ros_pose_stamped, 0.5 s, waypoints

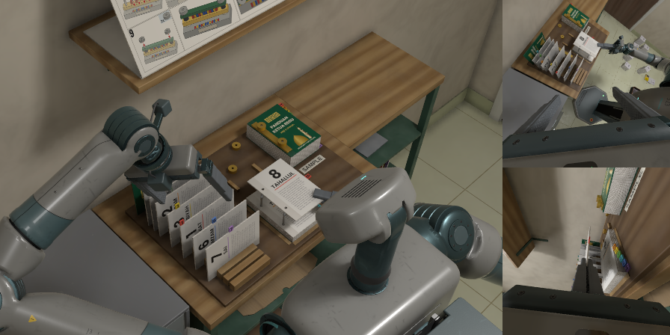R 437 -314 100, 83 56 1, 0 1 -100, 2. L 416 86 418, -4 -45 -89, -74 -59 33, 128. Base. Camera -319 632 1512, 49 -46 -74, -65 -76 5
right_pose: {position: {x: 0.4365, y: -0.3144, z: 0.0996}, orientation: {x: -0.621, y: 0.334, z: -0.331, w: 0.627}}
right_gripper: {position: 0.0025}
left_pose: {position: {x: 0.4156, y: 0.0857, z: 0.4184}, orientation: {x: 0.888, y: -0.397, z: 0.076, w: 0.218}}
left_gripper: {position: 0.1280}
base: {forward: 0.0000, left: 0.0000, turn_left: 0.000}

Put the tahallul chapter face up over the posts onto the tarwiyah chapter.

right_pose: {position: {x: 0.4368, y: -0.3142, z: 0.0946}, orientation: {x: -0.621, y: 0.334, z: -0.331, w: 0.627}}
right_gripper: {position: 0.0005}
left_pose: {position: {x: 0.4157, y: 0.0856, z: 0.4185}, orientation: {x: 0.888, y: -0.397, z: 0.076, w: 0.218}}
